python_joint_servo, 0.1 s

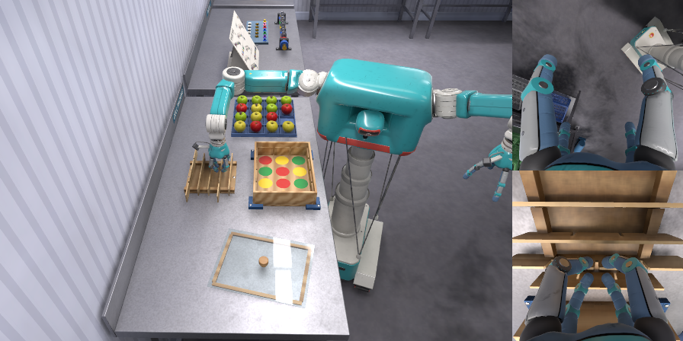R joints 49 87 -48 90 -87 85 41, 442 -525 58, 1 0 -100, -90 43 -1, 22, tips 0 -18 123, 17 0 123, 0 17 123, -17 0 123. L joints 109 79 -82 85 -68 105 -59, 467 387 296, 1 0 -100, 0 -100 0, 126, tips 0 73 123, 73 0 123, 0 -73 123, -73 0 123. Torso joints 394. Base. Camera 1463 3 1067, -70 -26 -67, -34 94 0
right.servo_j([0.854, 1.522, -0.836, 1.579, -1.518, 1.486, 0.715])
right.gripper.move(0.022)
right.move_thumb(0.000, -0.018, 0.123)
right.move_index(0.017, 0.000, 0.123)
right.move_middle(0.000, 0.017, 0.123)
right.move_ring(-0.017, 0.000, 0.123)
left.servo_j([1.910, 1.383, -1.438, 1.487, -1.178, 1.826, -1.029])
left.gripper.move(0.126)
left.move_thumb(0.000, 0.073, 0.123)
left.move_index(0.073, 0.000, 0.123)
left.move_middle(0.000, -0.073, 0.123)
left.move_ring(-0.073, 0.000, 0.123)
torso.move(0.394)
base.move(0.000, 0.000, 0.000)

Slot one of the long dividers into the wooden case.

right.servo_j([0.833, 1.509, -0.845, 1.575, -1.533, 1.457, 0.715])
right.gripper.move(0.021)
right.move_thumb(0.000, -0.017, 0.123)
right.move_index(0.018, 0.000, 0.123)
right.move_middle(0.000, 0.018, 0.123)
right.move_ring(-0.018, 0.000, 0.123)
base.move(0.000, 0.000, 0.001)
